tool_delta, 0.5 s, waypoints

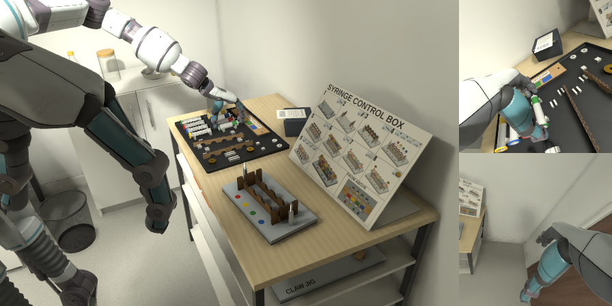R -145 195 241, 0 100 0, 99 0 -14, 119, tips 21 -14 152, 30 130 154, 6 130 155. L -54 689 1307, 0 100 0, -92 0 -40, 93, tips 21 -2 153, 34 -115 155, 9 -115 155. Base. Camera 729, -4 54 84, 100 7 0

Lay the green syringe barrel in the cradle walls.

R500500500 L501500507500500500500t500500500i500500500m500502500 B500500500
